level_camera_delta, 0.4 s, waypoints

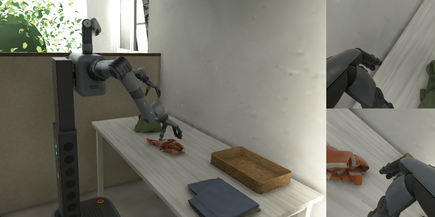R 62 591 1496, 0 100 0, 86 0 50, 96, tips 17 -13 122, 29 106 123, 6 107 125, -18 107 121. L -73 499 2206, 0 100 0, -100 0 -6, 96, tips 17 13 122, 29 -106 123, 6 -107 125, -18 -107 121. Base. Camera 1548, 1 27 96, 100 -4 0

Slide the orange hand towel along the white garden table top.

R500536500t500500500 L500536500t500500500i500500500m500500500r500500500 B500500500
